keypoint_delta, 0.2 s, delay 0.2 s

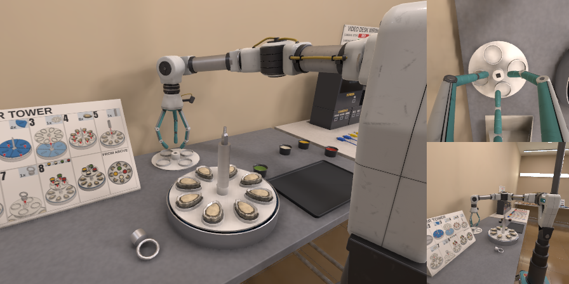R -148 364 847, 0 100 0, 3 0 -100, 52, tips 0 -32 200, 28 16 200, -28 17 199. Base. Camera 1253, 1 38 92, 100 -1 0

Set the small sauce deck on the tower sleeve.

R499527500500501504501501495t500500500i500500500m500500500 B500500500
